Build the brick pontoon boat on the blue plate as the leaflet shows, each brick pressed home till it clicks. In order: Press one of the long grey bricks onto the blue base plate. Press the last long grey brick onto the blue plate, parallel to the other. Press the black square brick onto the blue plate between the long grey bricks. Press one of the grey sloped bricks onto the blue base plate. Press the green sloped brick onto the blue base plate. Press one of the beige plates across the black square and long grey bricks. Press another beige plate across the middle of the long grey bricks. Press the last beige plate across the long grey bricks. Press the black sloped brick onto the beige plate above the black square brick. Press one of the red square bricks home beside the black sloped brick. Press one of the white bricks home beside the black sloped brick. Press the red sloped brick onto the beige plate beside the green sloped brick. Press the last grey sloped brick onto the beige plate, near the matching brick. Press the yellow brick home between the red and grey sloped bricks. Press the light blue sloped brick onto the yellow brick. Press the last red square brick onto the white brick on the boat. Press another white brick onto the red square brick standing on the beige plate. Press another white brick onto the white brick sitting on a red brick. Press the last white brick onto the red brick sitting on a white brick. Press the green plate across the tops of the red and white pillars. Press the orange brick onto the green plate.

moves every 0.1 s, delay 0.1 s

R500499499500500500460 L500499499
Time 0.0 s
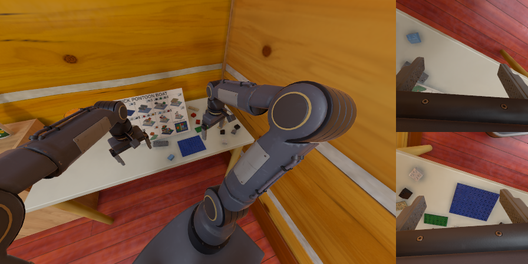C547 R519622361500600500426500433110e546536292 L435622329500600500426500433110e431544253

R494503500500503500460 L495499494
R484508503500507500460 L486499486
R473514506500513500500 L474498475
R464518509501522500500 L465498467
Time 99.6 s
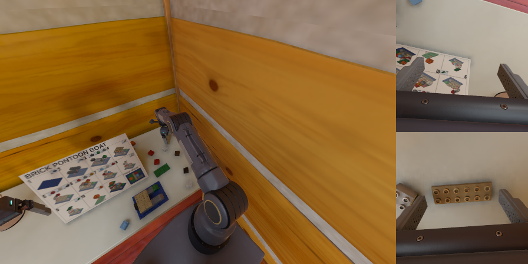C547 R445693412500600500504500600107e482600352 L365626267500600500426500433110e415538213

R501509499
R501503499
hold
R501499499500501500460
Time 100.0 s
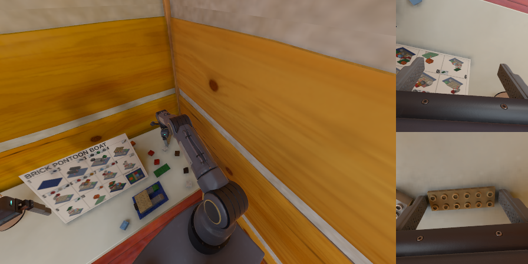C547 R445696412500600500504500600107e482602352 L365626267500600500426500433110e415538213

R500499499500501500460
R500499499500500500460
hold
R501499499500500500460
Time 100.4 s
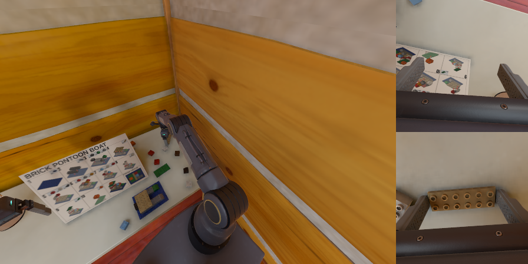C547 R445696412500600500505500600095e482602352 L365626267500600500426500433110e415538213

R501499499500500500490
R501499499500500500490
R501499500501500500490
hold
hold
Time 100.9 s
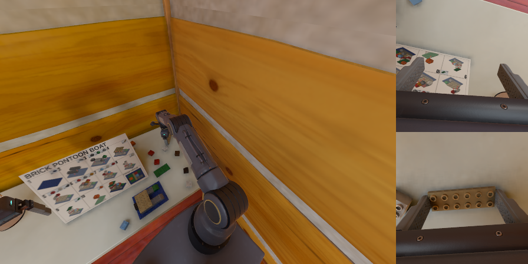C547 R445696412500600500505500600094e482602352 L365626267500600500426500433110e415538213

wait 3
R500489496500499500500
R500479492500497500500
R500476482500490501500
R500482472499483500500
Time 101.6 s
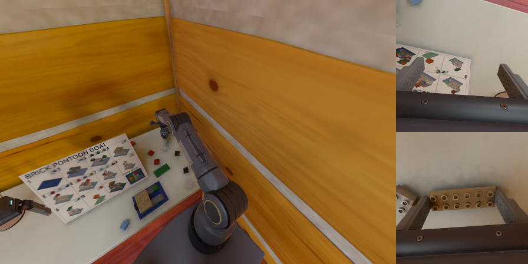C547 R445692411500600501503499600094e482597351 L365626267500600500426500433110e415538213

R499487467500475500500
R498491464500467500500
R498493463500462500500
R498495464500460500500
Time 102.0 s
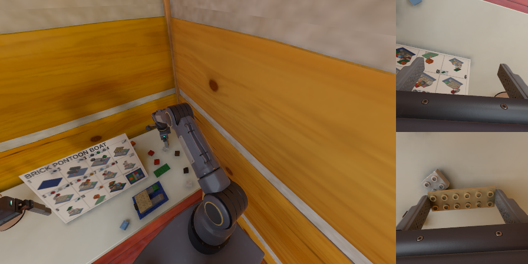C547 R444686396500600501459499591094e485579346 L365626267500600500426500433110e415538213

R499496464499460500500e509483496
R499496464499460499500e509485496
R499496465500460500500e508487496
R498497464500460500500e507488495
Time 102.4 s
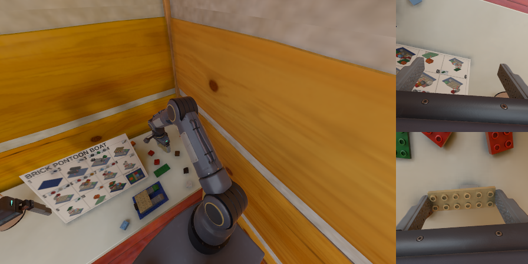C547 R443685382500600500418500557094e487573344 L365627267500600500426500433110e415538213

R499497464500460500500
R499496464500460500500
R499496463500459500500
R499497463500460500500
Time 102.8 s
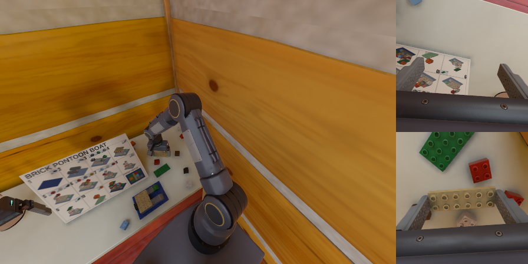C547 R442683365500600501400500492094e491566341 L365627267500600500426500433110e415538213

R498497464500459500500
R499496465499460499500
R499496464499460500500
R499497464500460500500e502498499
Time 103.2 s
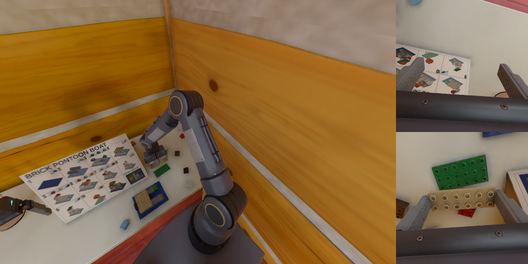C547 R441682349500600500424500435094e492563339 L365627267500600500426500433110e415538213

R499497464500461500500
R499497464500460500500
R498497465500460500500
R498497464499460500500
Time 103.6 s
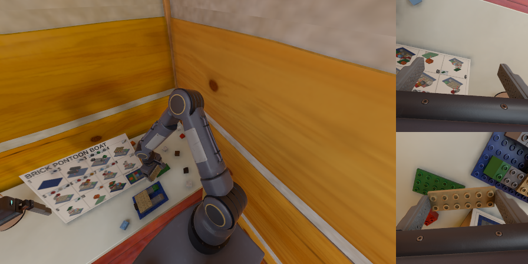C547 R440681333500600500475500403094e491562337 L365626267500600500426500433110e415538213

R499498463499460500500
R500500464500461500500
R499504465500465500500
R499508468500472500500
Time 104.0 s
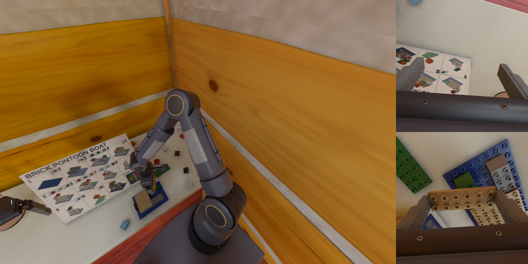C547 R439680318500600500533500406094e487563336 L365626267500600500426500433110e415538213

R500511476500480500500
R500512486500488500500
R500508494499494500500e494508504
Re499505504
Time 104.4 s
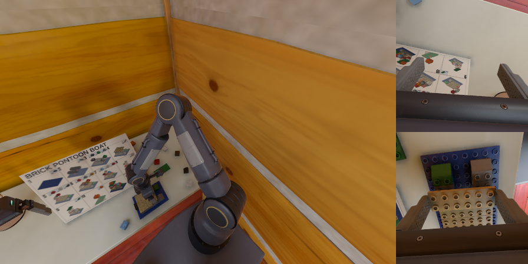C547 R438685310500600500556499417094e482566335 L365626267500600500426500433110e415538213

R501500500500500501500
hold
hold
hold
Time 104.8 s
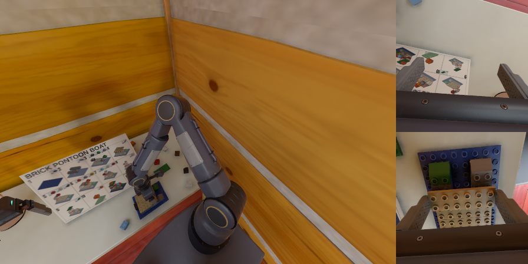C547 R438686309500600499558500418094e481567335 L365627267500600500426500433110e415538213

hold
hold
R502500500
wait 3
R502502500
R503505501501500499500
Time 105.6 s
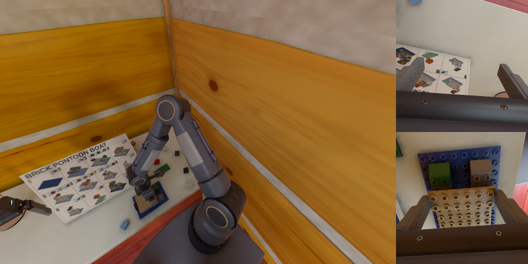C547 R438686309500600499558500418094e481567335 L365627267500600500426500433110e415538213

R502506500
R501504500
R500503500
R500502499
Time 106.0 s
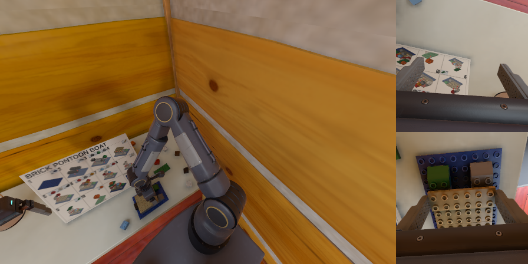C547 R439688310501600500558500418094e480568335 L365627267500600500426500433110e415538213

R500502499
R501504500
R502507500
R502511500
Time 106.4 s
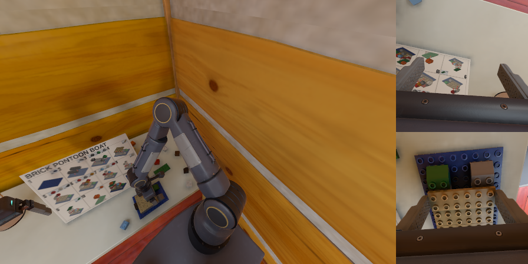C547 R438689309500600500558500418094e479568335 L365627267500600500426500433110e414538214

R502514500
R502515500
hold
R502514500
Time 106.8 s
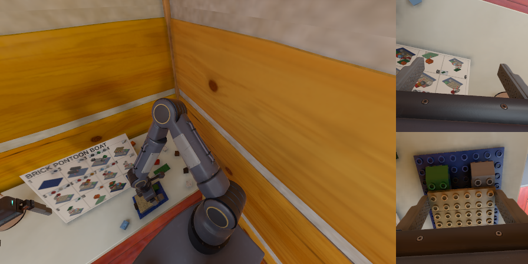C547 R438690310500600500558500418094e477569335 L365627267500600500426500433110e414538214

R502508500
R502501500
R502500500
hold
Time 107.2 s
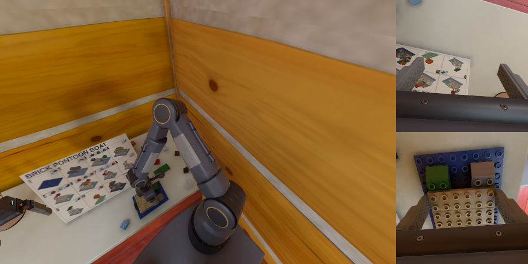C547 R439690310500600500558500418094e478569335 L365627267500600500426500433110e414538214

hold
hold
R501499499500500500513
hold
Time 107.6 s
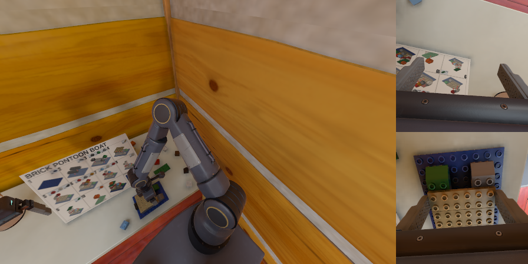C547 R439690309500600500558500418094e478568334 L365626267500600500426500433110e415538213

hold
R501499500
hold
hold
hold
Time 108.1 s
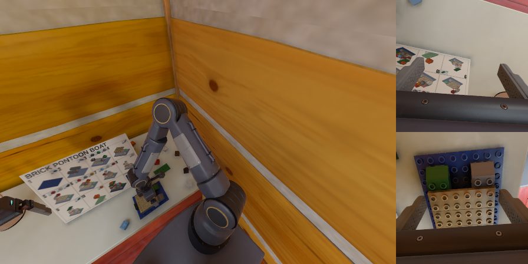C547 R439690309500600500558500418107e478568335 L365627267500600500426500433110e415538213

hold
R502489500500500500460
R504478503500501500460
R514476511500503500460
R525482521500505500460e535486510
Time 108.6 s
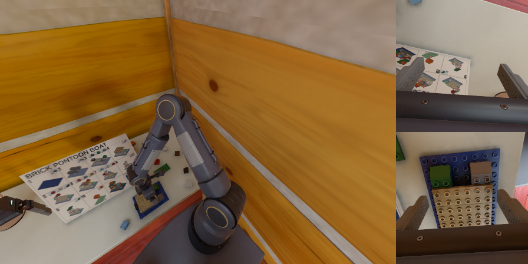C547 R441683312500600500556500417087e485564335 L365627267500600500426500433110e415538213

R536488532500509500464
R542494538500512500500
R545498540500513500500
R547500541500514500500
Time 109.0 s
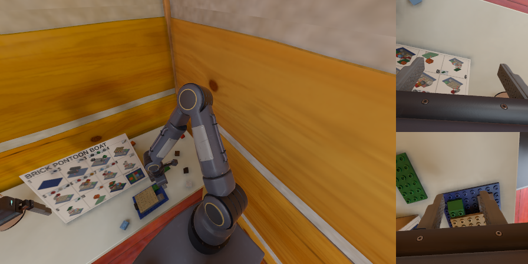C547 R458679327500600500542500409051e504558339 L365626267500600500426500433110e414538213

R547502540500514500500
R544504537500514500500
R538507534500513500500
R530511527500511500500
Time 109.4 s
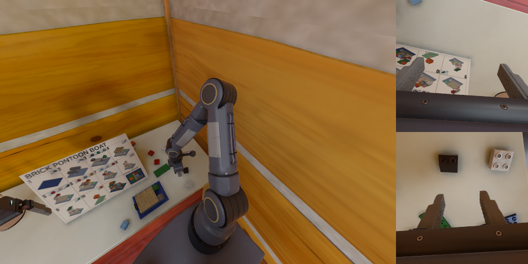C547 R477681343500600500523500403051e519557340 L365626267500600500426500433110e414538213

R520514517500508500500
R511514509501505500500
R504508503501503500500
R501502500
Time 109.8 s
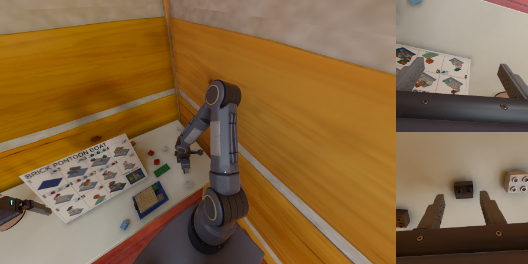C547 R483687348500600500514500401051e520559343 L365626267500600500426500433110e414538213

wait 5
R500500499
hold
hold
hold
R500507497e497507506
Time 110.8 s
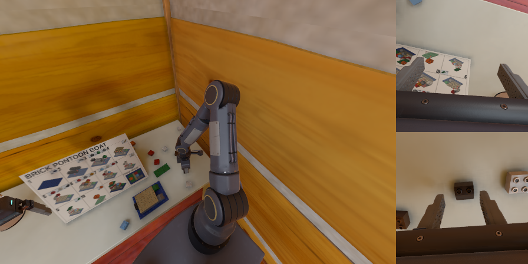C547 R483687348500600500514500401051e520559343 L365626267500600500426500433110e414538213

R501515496e491511509
R501517497
R500514499
R500508499
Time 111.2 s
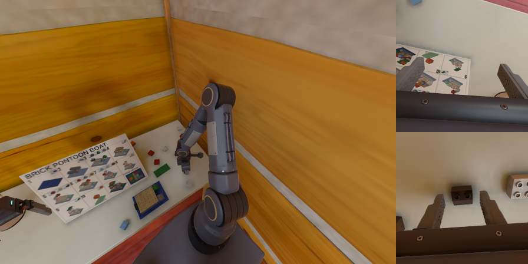C547 R483693347500600500514500401051e516564346 L365627267500600500426500433110e414538213

hold
hold
R501499499500500500460
R501500499500500500460
R500500499500500500460
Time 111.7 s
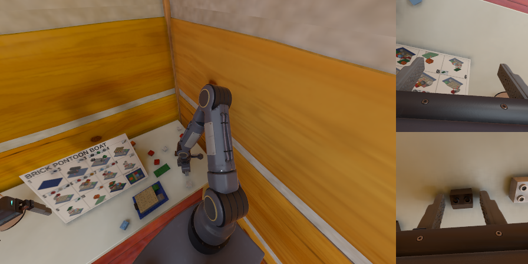C547 R483694347500600500514500401051e515564346 L365627267500600500426500433110e414538213

hold
R500499500
R501499500500500500460
R501499500500500500490
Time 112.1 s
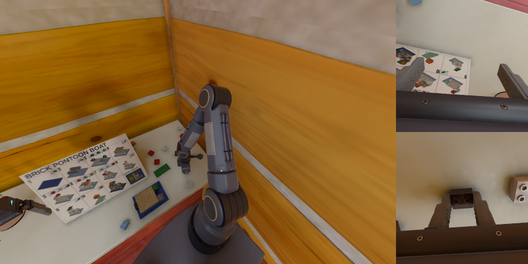C547 R483694347500600500514500401030e515564346 L365627267500600500426500433110e414538213

R500500499500500500490
R500500499500500500490
hold
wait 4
R499489497500499500500
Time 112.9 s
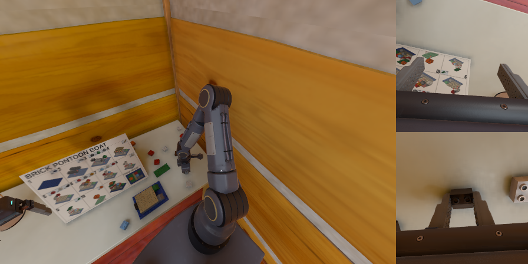C547 R483695347500600500514500401030e515565347 L365627267500600500426500433110e414538213

R494478493
R482476483500497500500
R468479473500494500500
R459484466500492500500
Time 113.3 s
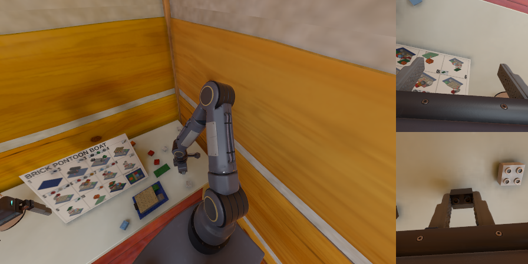C547 R474685340500600500519500402030e514559342 L365627267500600500426500433110e414538213

R455488462500490500500
R453491460500489500500
R453492459500489500500e463507493
R453493459500489500500
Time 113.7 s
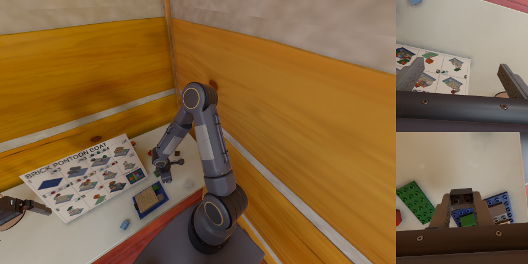C547 R454681324501600500534500406030e498559338 L365627267500600500426500433110e414538213

R455493461500489501500
R454493461499489501500
R455495462499490500500
R460500466500490500500
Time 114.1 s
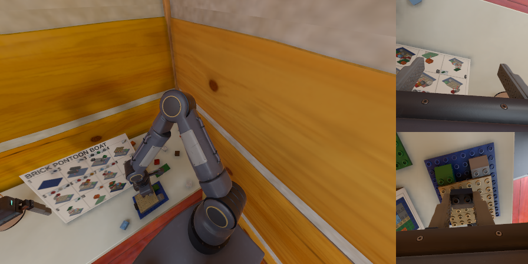C547 R436678309500600500547500412030e486562334 L365626267500600500426500433110e415538213

R468505471500491501500
R479510482500494501500
R490512491500496501500
R497509496
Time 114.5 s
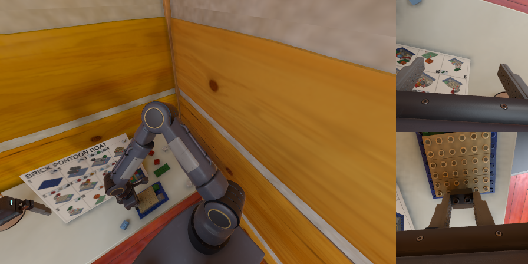C547 R423682299500600500557500418030e471569328 L365627267500600500426500433110e415538213

R499503499
R500500500
hold
hold
hold
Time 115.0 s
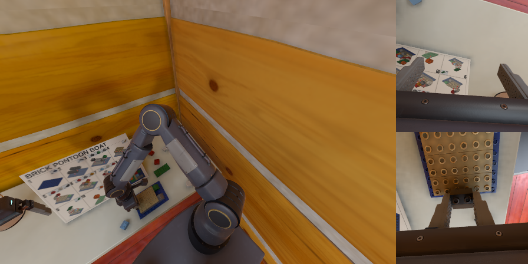C547 R423683298500600500558500418030e470570328 L365626267500600500426500433110e415538213

hold
R502499500
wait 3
R501501500
R501503500
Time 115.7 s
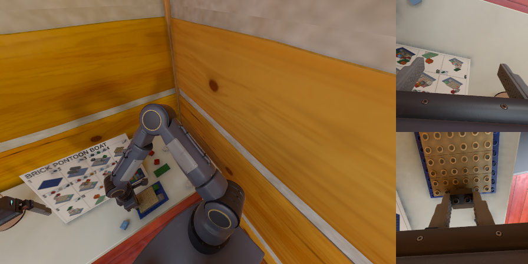C547 R423683298500600500558500418030e470569328 L365626267500600500426500433110e415538213

R501505500500499500500
R501505500
R501504500500500500500
R502503500
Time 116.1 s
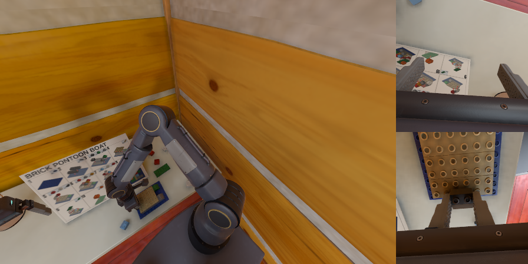C547 R423685298500600500558500419030e470571328 L365627267500600500426500433110e415538213

R502504500
R502507500e497507504
R502507500
R502507500
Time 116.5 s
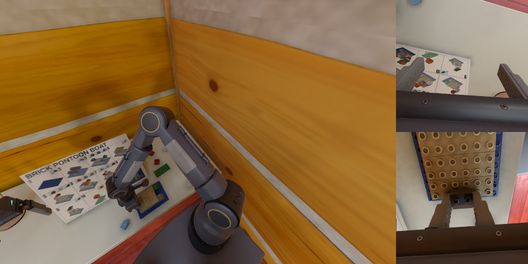C547 R423687298500600500558500419030e469572329 L365627267500600500426500433110e414538214

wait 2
R502504500
R502501500
hold
R502500500
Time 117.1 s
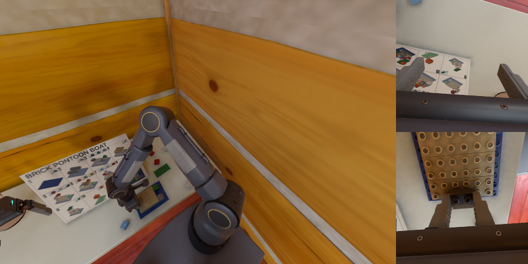C547 R423687298500600500558500419030e469572329 L365627267500600500426500433110e414538214

hold
hold
R501500500500500500513
R501499500
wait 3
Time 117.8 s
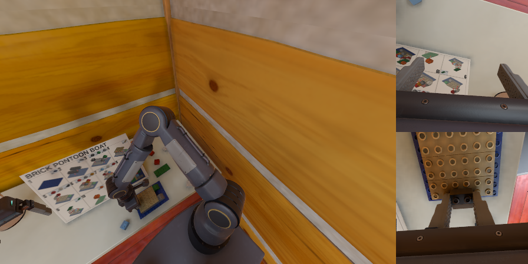C547 R423687298500600500558500419037e469572329 L365627267500600500426500433110e415538213

hold
hold
hold
R501488500500500500508
R502477502
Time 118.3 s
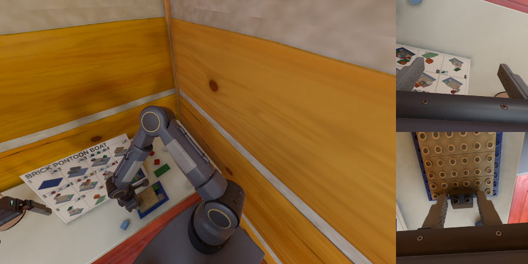C547 R423686298500600500558500419050e469572329 L365627267500600500426500433110e415538213

R504475512500503500500
R505480526500508500500
R507488542500513500500
R510494555500518500500
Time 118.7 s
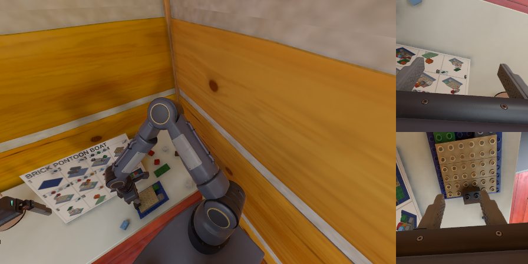C547 R425676310500600500549500413051e479566333 L365627267500600500426500433110e415538214

R511499560500521500500
R511503561500522500500
R510504561500522500500
R508504562500522500500e516512518
